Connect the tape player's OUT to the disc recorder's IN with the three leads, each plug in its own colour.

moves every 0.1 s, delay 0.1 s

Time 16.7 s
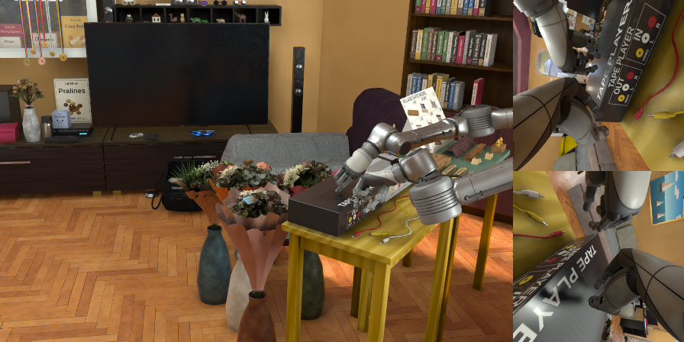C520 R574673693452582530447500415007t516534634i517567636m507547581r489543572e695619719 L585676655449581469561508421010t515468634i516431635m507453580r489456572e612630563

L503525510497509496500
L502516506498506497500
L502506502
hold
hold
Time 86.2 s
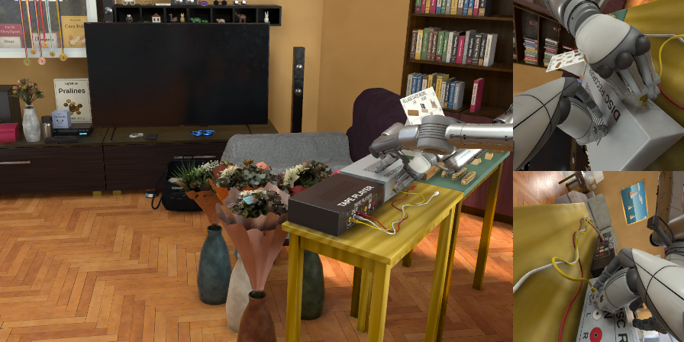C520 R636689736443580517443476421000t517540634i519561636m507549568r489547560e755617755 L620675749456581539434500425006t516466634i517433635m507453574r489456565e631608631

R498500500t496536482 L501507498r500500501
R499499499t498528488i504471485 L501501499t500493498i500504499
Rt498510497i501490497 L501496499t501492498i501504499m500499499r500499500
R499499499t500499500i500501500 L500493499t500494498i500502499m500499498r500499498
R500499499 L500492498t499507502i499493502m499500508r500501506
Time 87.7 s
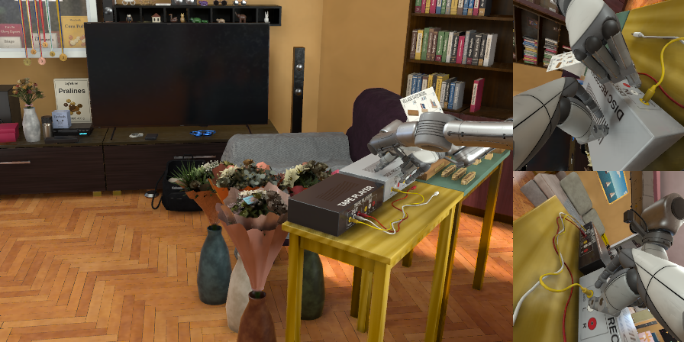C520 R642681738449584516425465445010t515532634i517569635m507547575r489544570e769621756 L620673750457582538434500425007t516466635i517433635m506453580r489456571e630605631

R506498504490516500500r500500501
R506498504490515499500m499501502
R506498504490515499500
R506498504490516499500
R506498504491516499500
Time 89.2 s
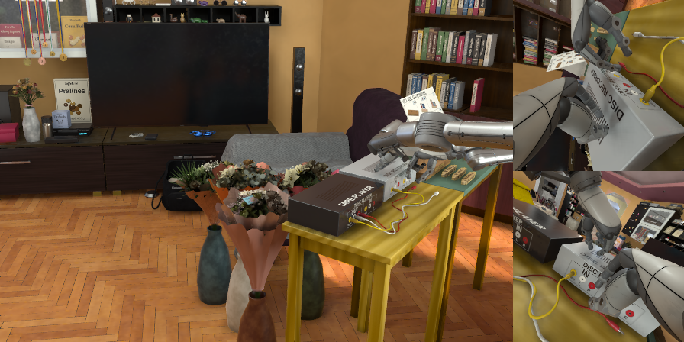C520 R653682747462592500417466543010t515532634i516570636m506547580r489544571e782649742 L620673750457582538434500425007t516466635i517433635m506453580r489456571e630606631

R508506505490515499500
R508505505491515499500
R508506506490515499500
R508506506490515498500
R508506506490515498500
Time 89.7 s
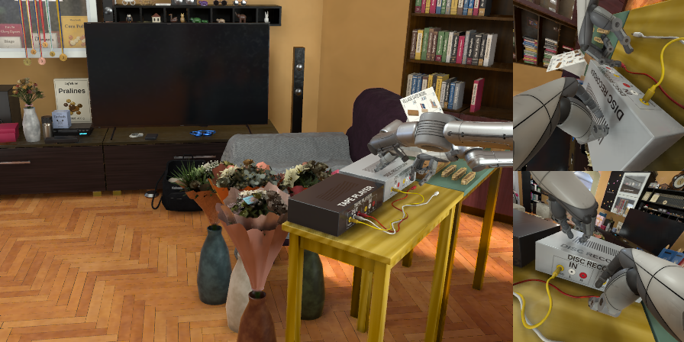C520 R658686751462592492435480573010t515532634i516570636m506547580r489544571e782656737 L620673749457582538434500425007t516466635i517433635m506453580r489456571e630606631

R508506505490516499500i501500500
R508506505490516499500
R508506506491515498500
R506504505493512499500i499500500
R504503503495508499500
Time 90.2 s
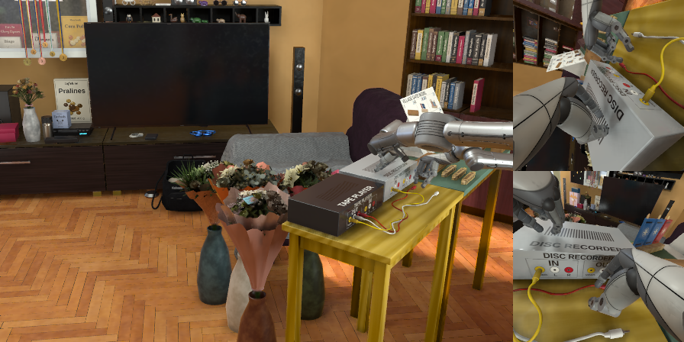C520 R661689754461591486456495589010t515532634i517570636m506547580r489544571e781661734 L620673749457582538434500425007t516466635i517433635m506453580r489456571e630606631

R502501500497504499500
R501499499e498497502
hold
hold
R498500500500504502500
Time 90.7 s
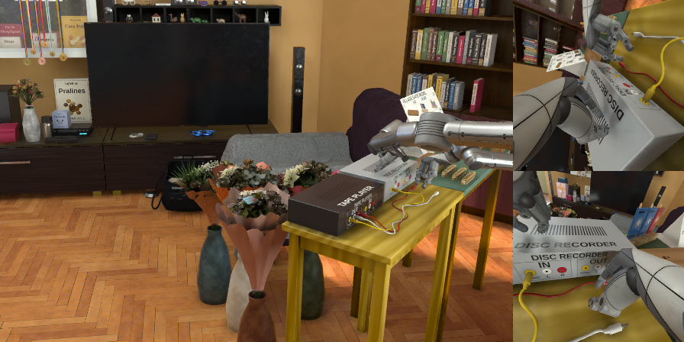C520 R663690755461591484463500593011t515532634i516570636m506547580r489544571e780661733 L620673750457582538434500425007t516466635i517433635m506453580r489456571e630606631

R495500502500509503500
R493501503499512504500
R492501503499514505500
R492502504500516506500
R492502504500516506500
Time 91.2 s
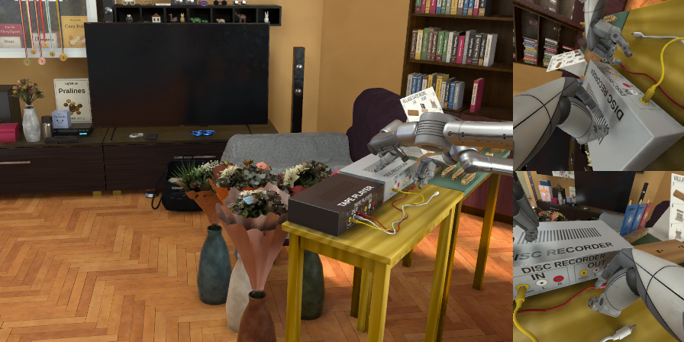C520 R660691757454588490478500598011t515532634i516570636m506547580r489544571e776667728 L620673749457582538434500425007t516466635i517433635m506453580r489456571e630606631

R492503504500515505500e481512486
R492503503500514505500e481510488
R494506501500510504500e486508489
R497509500500506503500e492507491
R499510499500503502500e497505493
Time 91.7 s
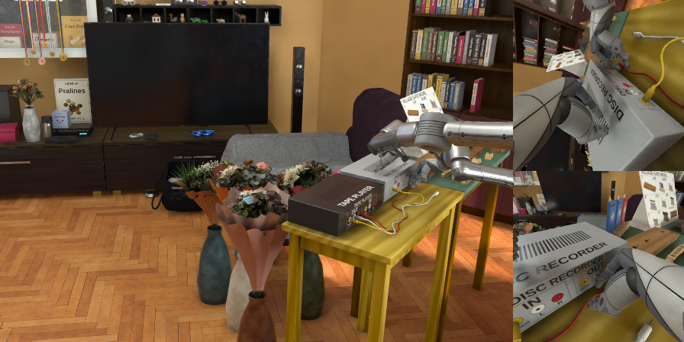C520 R655693760444583502504500600011t515532634i516570636m506547580r489544571e768673721 L620673749457582538434500425007t516466635i517433635m506453580r489456571e630606631

R500509499500502501500e498503495
R501505499
R503501498
R506500495501497498500
R509499493501494496500
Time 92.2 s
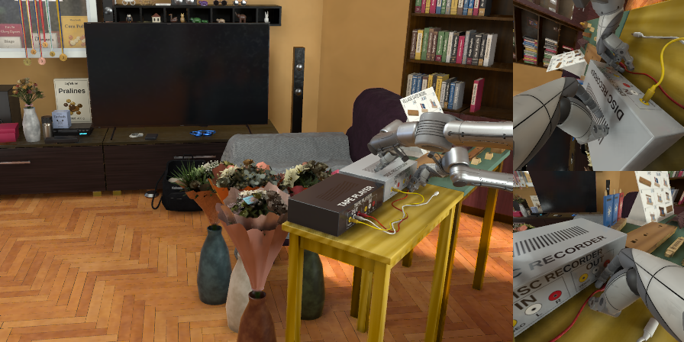C520 R655697760443582504507500600010t516532634i516570636m506547580r489544571e768675718 L620673749457582538434500425007t516466635i517433635m506453580r489456571e630606631

R511499492500493495500
R511499492500492495500
R511499492500492495500
R511499492500492495500t500497501
R510499492500493495500
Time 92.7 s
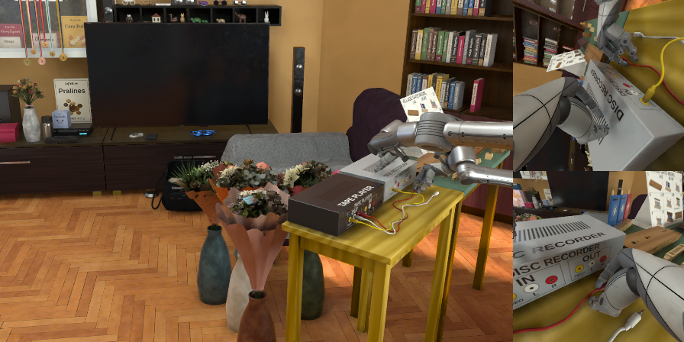C520 R660697756450586498495500600009t516533634i516570636m506547580r489544571e774673721 L620673749457582538434500425007t516466635i517433635m506453580r489456571e630606631

R509499494500494496500
R505499496
R502500498500499499500
Rt500497500
hold
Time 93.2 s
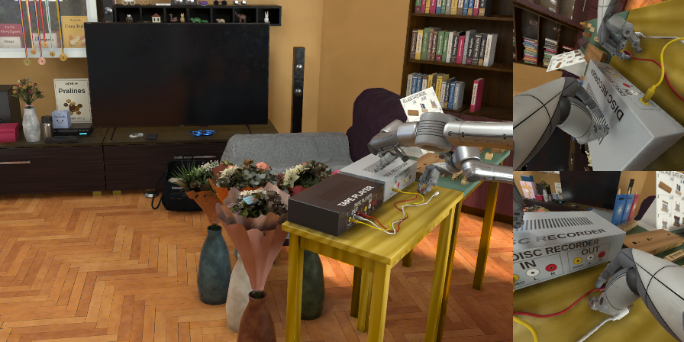C520 R664697754455589493487500599010t516532634i516570636m506547580r489544571e777671723 L620673749457582538434500425007t516466635i517433635m506453580r489456571e630606631

hold
R499491499503497496500e494492511
R498483499505493492500
R498481499507491489500t500500501
R500485497508491487500t500501500
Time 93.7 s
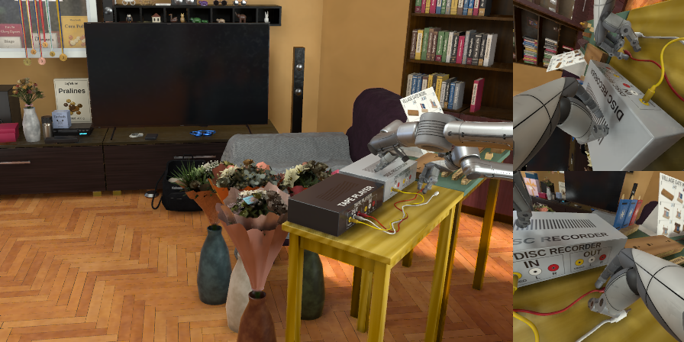C520 R664694754460592495482498598012t515530634i516570636m506547580r489544571e776668727 L620673750457582538434500425007t516466635i517433635m506453580r489456571e630606631

R503489496508490486500t500502500
R505493496508489486500
R506496496508489486500
R506497495508490486500
R505496495508490486500
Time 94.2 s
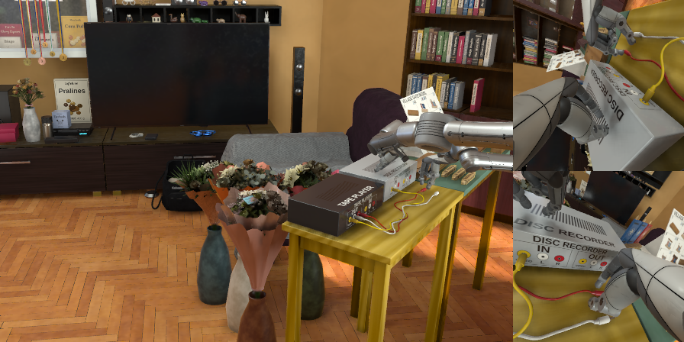C520 R667690753485599504462491592011t515531635i516570636m506547580r489544571e771660735 L620673749457582538434500425007t516466635i517433635m506453580r489456571e630606631

R505497495509490486500e490485511
R505497495508490486500
R506497495508490486500
R506498495508490486500
R505498494508489486500
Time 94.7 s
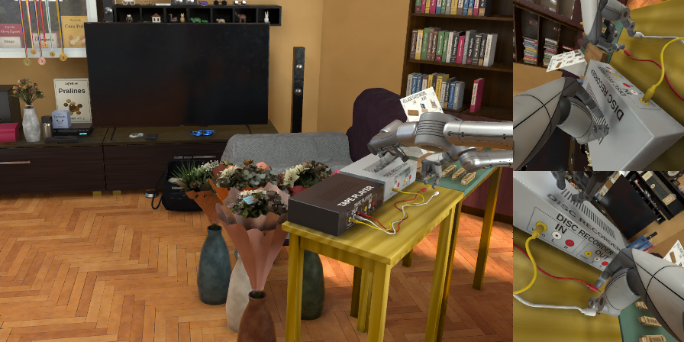C520 R670689752509598519443489582011t515531635i516570636m506547580r489544571e767653740 L620673749457582538434500425007t516466635i517433635m506453580r489456571e630606631

R506498494508489486500
R506497494508490486500
R506498495508490486500
R506498495508491487500
R505498496506492489500
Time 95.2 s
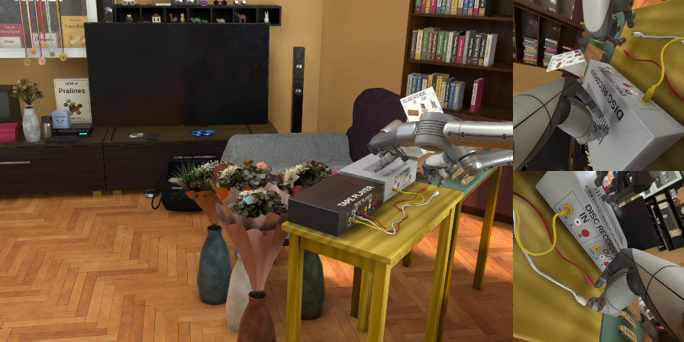C520 R674688750528589537426495567011t515531635i516570636m506547580r489544571e763649743 L620673749457582538434500425007t516466635i517433635m506453580r489456571e630606631

R504499496504494492500
hold
hold
R500498499500500500500
hold
R500500499
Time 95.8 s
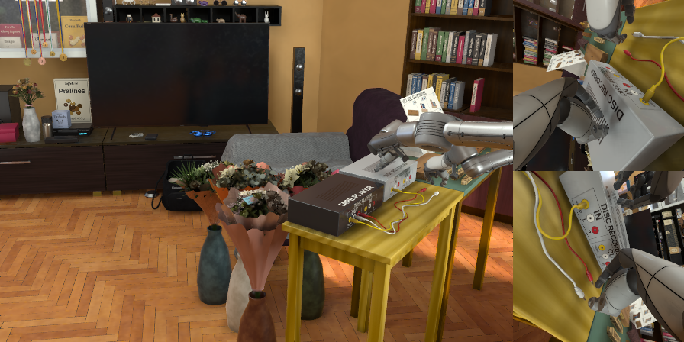C520 R676688749534582546420500560011t515531635i516570636m506547580r489544571e761647744 L620673750457582538434500425007t516466635i517433635m506453580r489456571e630606631

R500507498e498500500
R500514498
R500517499
R501517498
R501513499
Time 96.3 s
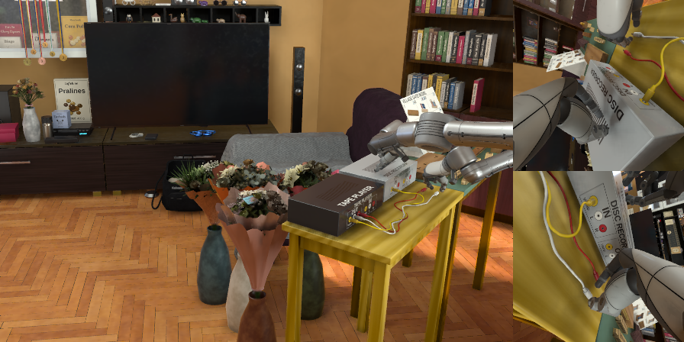C520 R676694749535582545420500560011t515531635i516570636m506547580r489544571e761648743 L620673750457582538434500425007t516466635i517433635m506453580r489456571e630606631

R500509499
R500505499
hold
hold
Rt500502500i500498500
Rt501506500i501494500
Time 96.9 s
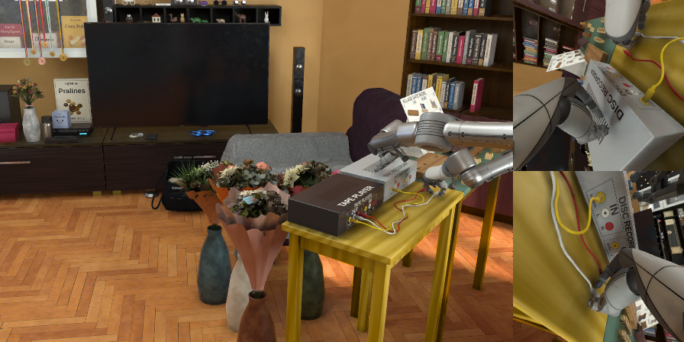C520 R676697749534582546420500560011t515531635i516570636m506547580r489544571e762650742 L620673749457582538434500425007t516466635i517433635m506453580r489456571e630606631

hold
Rt501506500i501493500
Rt501506500i501492500
Ri501492499
Rt501506500i501490499
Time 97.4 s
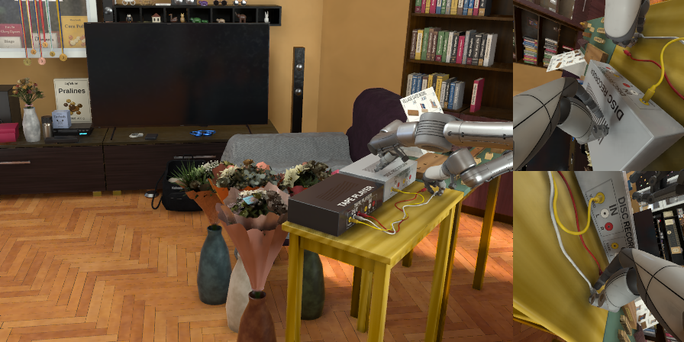C520 R676697749534582546420500560001t516538635i517565637m506547580r489544571e762650742 L620673749457582538434500425007t516466635i517433635m506453580r489456571e630606631

Rt500503499i501492498
Rt501507498i502490497m500500499r500500499
Rt501511496i502486495m500500496r500500497
Rt502514495i502489495
Rt502513496i502490496m500500496r500500497
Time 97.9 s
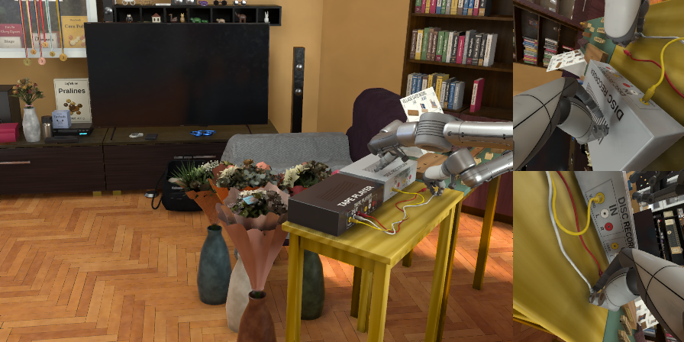C520 R676697749534582546420500560000t516538635i517560637m506547578r489544569e762650742 L620673749457582538434500425007t516466635i517433635m506453580r489456571e630606631

Rt502513496m501500497r500500497
Rt501511496i502487495m501500497r500500497
Rt501511496m500500497r500500497
hold
Rt501511497m500500497r500501497
hold
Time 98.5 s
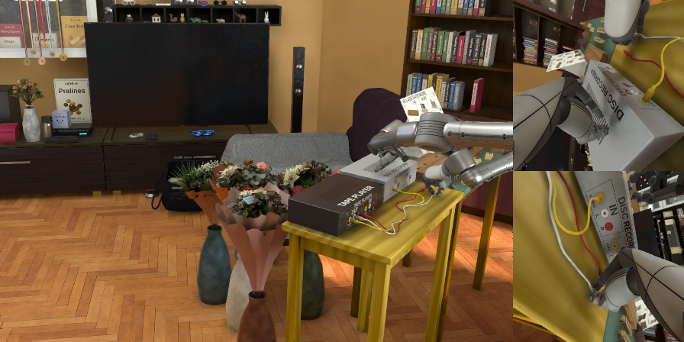C520 R676697749534582546420500560000t517540634i517562636m507547573r489544564e762650742 L620673749457582538434500425007t516466635i517433635m506453580r489456571e630606631

Rt501511497m500500497r500501497
hold
R501502498t501510497i502488496m500501498r500501498
R501505498t501509497m500501498r500502499
R501506498t501509497i502489496
Rt501509497i502490497
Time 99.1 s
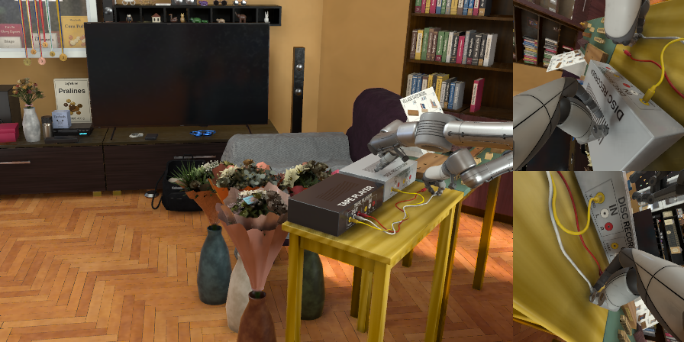C520 R676697749534582546420499560000t517540635i517562636m507548569r489546560e762650742 L620673749457582538434500425007t516466635i517433635m506453580r489456571e630606631

R502498498
R503487498500500500500m500500501r500500501
R499473501501500502500t501508498
R492464504503500504500t501506499i501492498m500500502r500499502e493486508
R484464510505500506500t501505499i501493498m500499503r500499502e488484508
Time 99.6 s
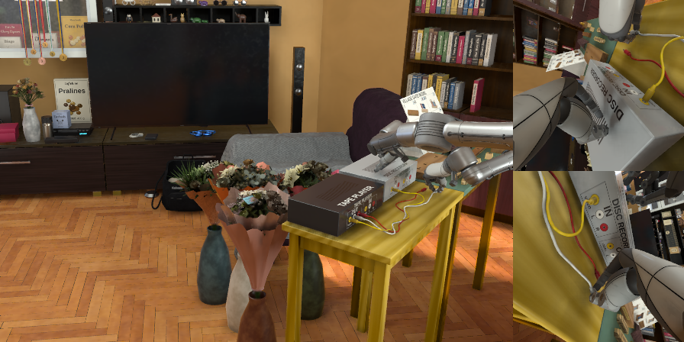C520 R676692750533582546420498560000t517540634i518562637m507548569r489547561e762649743 L620673750457582538434500425007t516466635i517433635m506453580r489456571e630606631

R477467515506500507500m500499503r500498503
R472471519506500507500t501506498m500499503
R471474520505500507500m500500502r500499502
R471478520505500506500
R472482520504500505500e482489502
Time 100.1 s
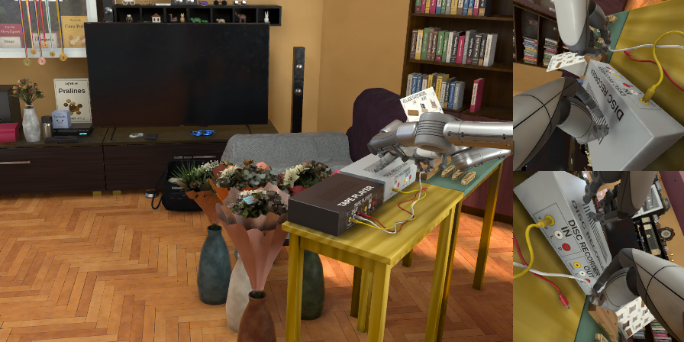C520 R663676759524581554421483560000t517539635i518562637m507547573r489545564e755642746 L620673750457582538434500425007t516466635i517433635m506453580r489456571e630606631

R476492517503499504500t502508498
R483504511i501492498m500500499
R491510505t502509497i501492497r500501499
R497509501t502509497i501490497m500500498r500501498
R500508499t502507498i501492497
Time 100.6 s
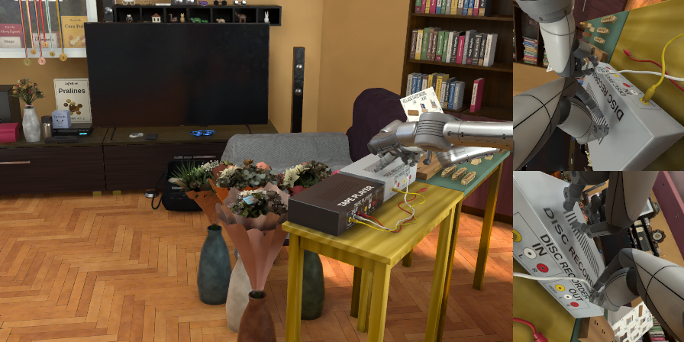C520 R652674767519580557422477559000t517539635i518562637m507547572r489545565e748640745 L620673750457582538434500425007t516466635i517433635m506453580r489456571e630605631

R501509499t502507498
R500509499t502507498
Rt502508498i501490497
Rm500500499 L500500500500501500500
R501507499t502509498r500500499
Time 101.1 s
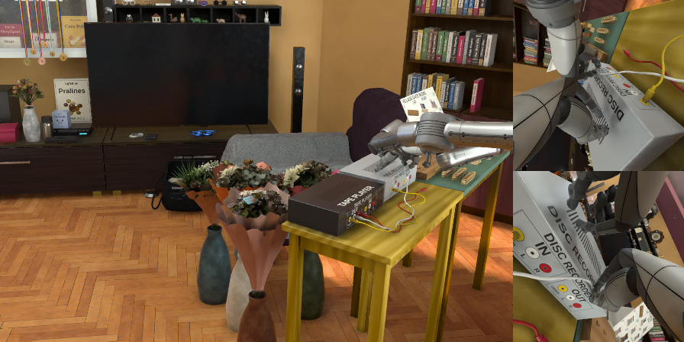C520 R652675767519579558422476558000t517539634i517562636m507547571r489546563e748641745 L620673749457582538434500425007t516466635i517433635m506453580r489456571e630606631

L500499499500500500500
Rt502509497
hold
Rt503518493i503481493r500500501
Rt505529487i506470486
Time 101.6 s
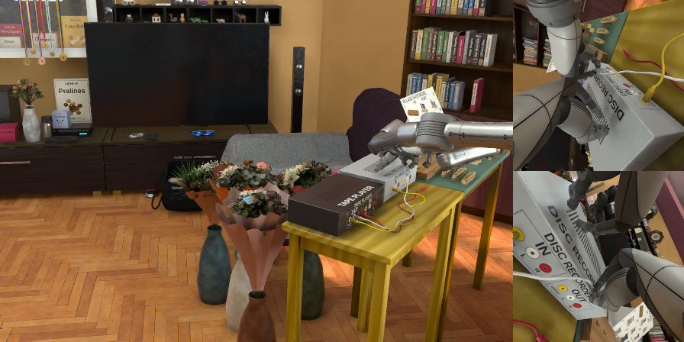C520 R652675767518579558422475558000t517539634i517562636m507548571r489545562e748641745 L620673749457582538433500425007t516466635i517433635m506453580r489456571e630606631

R501503498t506535483i508464481m500501499r500501500
R502497497499498499500t506535483m500501498r500501498
R508493493499493499500t505534484i508463481
R516490486500487499500t505534483m500500498
R517493481500483499500t505531486i507467484e530489511
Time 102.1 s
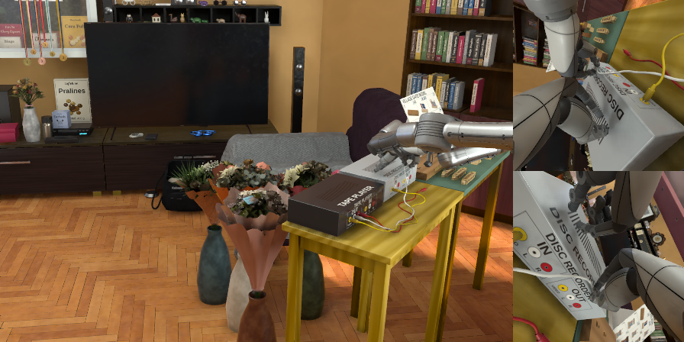C520 R652675766516580558420477555000t517541634i517562636m507549569r489546561e751640746 L619673750457582538433500425007t516466635i517433635m506453580r489456571e630606631

R512499479500482499500t505535483i507464481r500500499 L502498497
R507504479499481499500t505535483
R504506479499481498500t505535483
R504505480500481499500t505534483
R504505480500481499500t505534483
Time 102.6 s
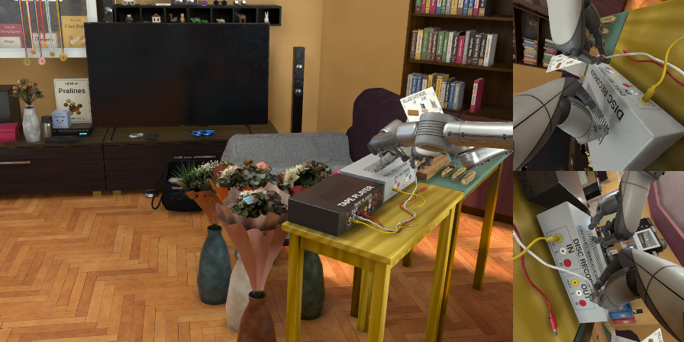C520 R657675756498579561406479525000t517541634i518562636m507549568r489546560e765636750 L620673749457582538433500425007t516466635i517433635m506453580r489456571e630606631

R504505480500481499500t505534483
R503505480499481499500t505534483
R501506483499481499500t505534484e513487505
R499506485500481499500t505534484
R497506486500481499500t505534484
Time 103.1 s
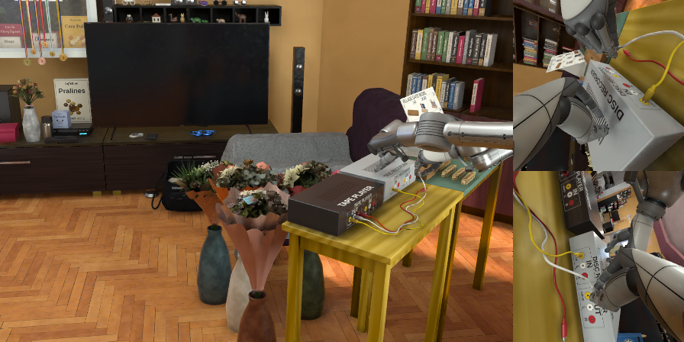C520 R658678746479579557402480491000t517541634i518562636m507548568r489546560e774631752 L620673749457582538433500425007t516466635i517433635m506453580r489456571e630606631

R496506488499481499500t506534483
R495506489499481499500t506534483
R494506491500481499500t506534483
R494506491500481499500t506534483
R493507491499481499500t506534484
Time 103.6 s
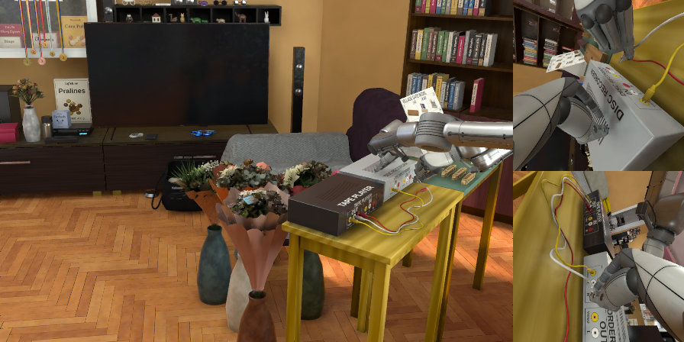C520 R654682740461580546412483455000t517541634i518562636m507548568r489546560e776624754 L620673750457582538433500425007t516466635i517433635m506453580r489456571e630606631

R493507491499481499500t506534484
R493506492500481499500t506534483
R491507495500482499500t506534483
R487509499500485499500
R486508503499489499500
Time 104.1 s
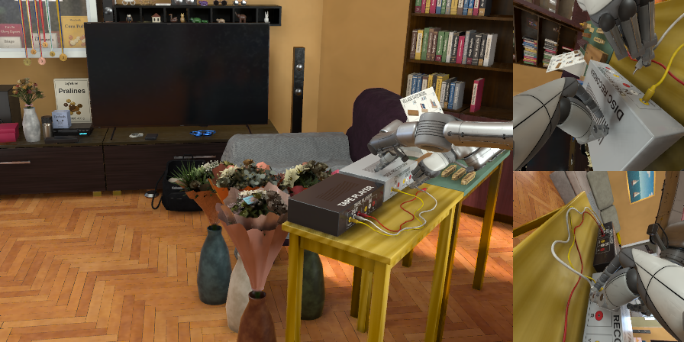C520 R650686736450581532430484430000t517541634i518562636m507548568r489546560e771618756 L620673750457582538433500425007t516466635i517433635m506453580r489456571e630606631

R488506506500493499500t505530486i506467484
R492504505t506532485i507465482
R497501502500499500500t505525490i505472488
R500499500t504517494i504480493m500501499r500501499
Rt504516494i504481493r500501500
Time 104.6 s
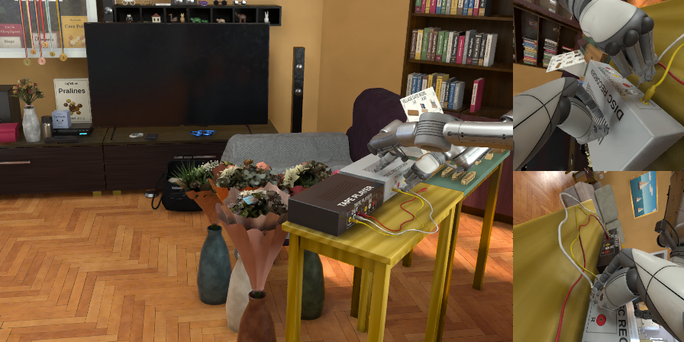C520 R644690738447581525439484422000t517541634i517562636m507548568r489546560e763614757 L620673750457582538433500425007t516466635i517433635m506453580r489456571e630606631

hold
Rt504517494i501480492
hold
R498499500500502500500t504517494m500499501r500499500 L501502498
R496498503500504500500t505517494 L502508498
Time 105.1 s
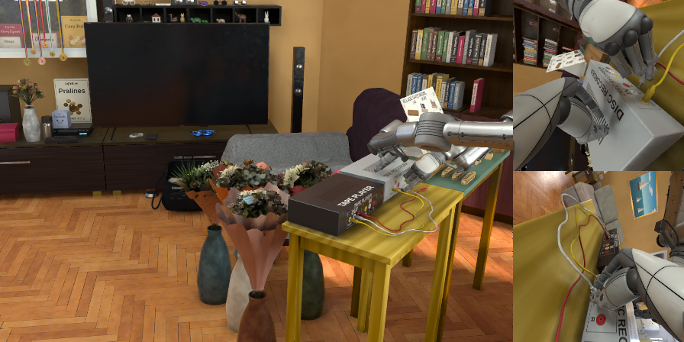C520 R644689738447581525439484422000t517540634i519562637m507549567r489547560e763614757 L620673750457582538433500425007t516466635i517433635m506453580r489456571e630606631

R494499504t505517494i502481493 L502511498
R493499504500502500500t505517494 L502512497
R494499503t505517494 L501513497
Rt505517494 L501514497i500499500
Rt505517494 Lt500499499
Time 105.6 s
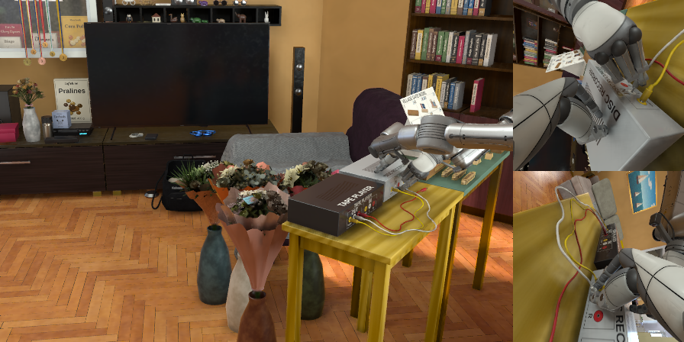C520 R642689740448581527435484425000t517540634i518562637m507548568r489547560e761614757 L620675749456581539433500425007t516467635i517434635m506453580r489456571e630608631

Rt506521493i503477491
Rt506525490i504473488 Li500499501
R497500502t507529487i504469485
R495500503t507526489i503471486 Lt500498500
R493500506t507528487i505469485
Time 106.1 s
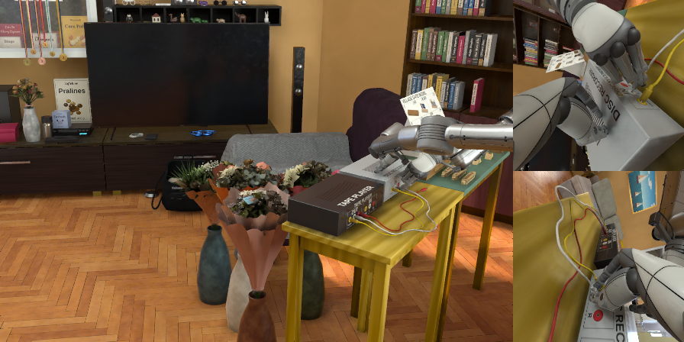C520 R641689741448581527436484425000t517541634i517562637m507548568r489546560e760614757 L620675749457581539433501425007t516467634i517433635m506453580r489456571e630609631

R493500507t508532485i507467483
R493500507t508535483i508464481
Rt508534483
Rt508534483 Lt500498501i499498501
Rt508534483
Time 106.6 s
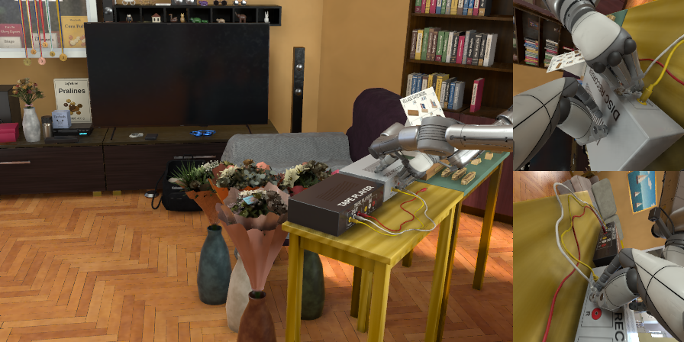C520 R640689742449582527436484425000t517541634i517562636m507548568r489546560e758614756 L620675749457581539434501425007t516467634i517433635m506453580r489456571e630609631

Lt500498500
R498499502t508536482i508463480 L501510498
R499499500t508535483i508464481 L501504498i500498500
R499499499t504518494i503481493 L501502499
Rt500500499i500501500
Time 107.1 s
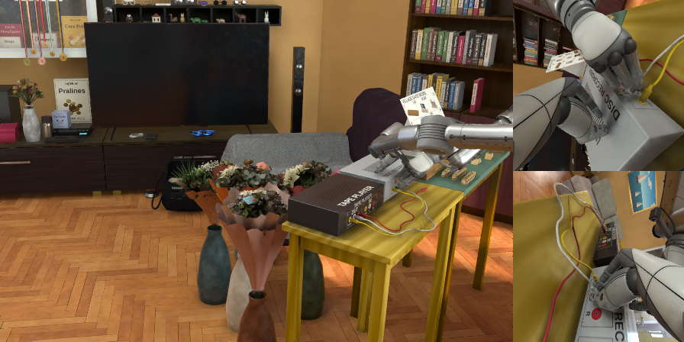C520 R640689742449581527436484425000t517541634i517562636m507548568r489546560e758614756 L620675749457581539433500425006t516465634i516433636m506453580r489456571e630608631

Rt500499500 L501502498
Ri500501500
hold
Rt500500499i500501500
Rt499496499i499505499m500500501r500499501 L501499498500500500500
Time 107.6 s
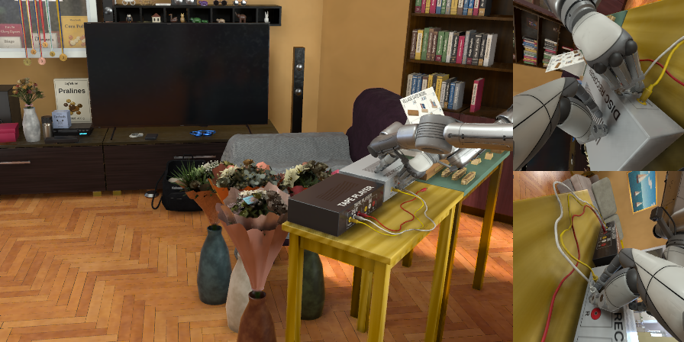C520 R639689742449581527435484425002t516538635i517564637m507549568r489546560e758614757 L620675749457582538433500425006t516465634i516433636m506453580r489456571e630607631

Rt499494499i499506498m500498504r500498505
Rt499495500i499504499m500497505r500499507 Lt500500499
Rt500499501i500501500m500499505r500500507 Lt500501500
Rm500500504r500499506
Ri500499500r500498504 L500498498
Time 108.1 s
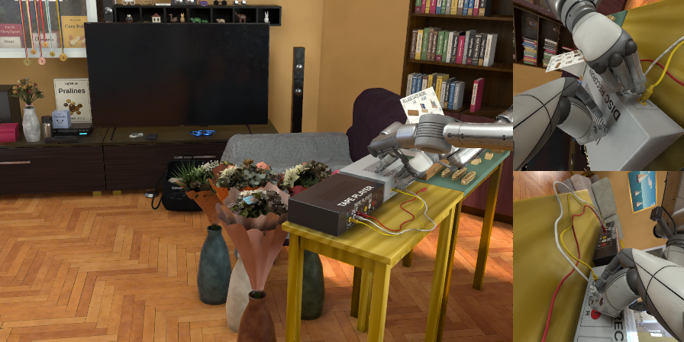C520 R639689742449581527435484425008t516533634i517568635m507546574r489545568e759614757 L620675749457582538433500425007t516466634i517433636m506453580r489456571e630607631

R501499498t500501500i500499500m499500502r500499503 L500496499
Rm499500502 L499493500
Rm500500502r500500501 L500494500i500501500
R502498498m500500502
R505489497m500500502
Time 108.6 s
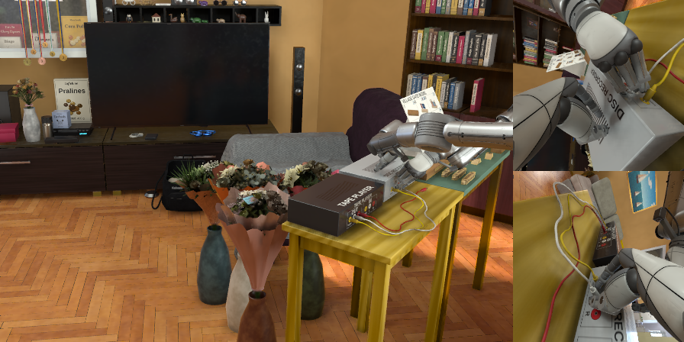C520 R640689742449581527435484425006t516534635i517567636m507546577r489544571e759614757 L620673750457582538433500425007t516466634i517433636m506453580r489456571e630606631

R509480497501502500500m500500502
R511480499501508499500m500500502
R512485501500514498500t500498500i500501500m500501502
R510490503500518498500t500497500i500502500
R508494504500519498500
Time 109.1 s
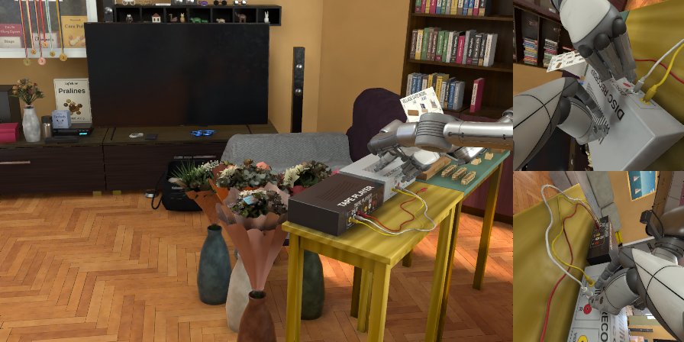C520 R645681742455582535425486436007t516533634i517568636m507547579r489543571e765611758 L620673750457582538433500425007t516466634i517433636m506453580r489456571e630606631

R507496504500519498500
R507496504501519498500
R507496504501519498500
R507496504501519498500
R507496504501519498500
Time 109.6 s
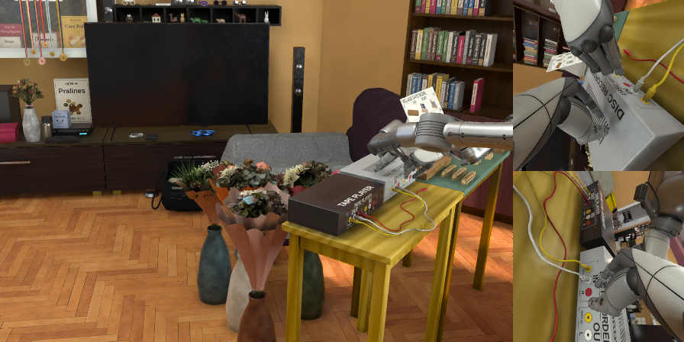C520 R649680746473584548407489466011t515531634i517569636m507547580r489543571e768617757 L620673750457582538433500425007t516466634i517433636m506453580r489456571e630606631

R507497504501519498500
R507498504501519498500
R507499504501519498500e486505498
R507501505501519498500
R507502506501519498500
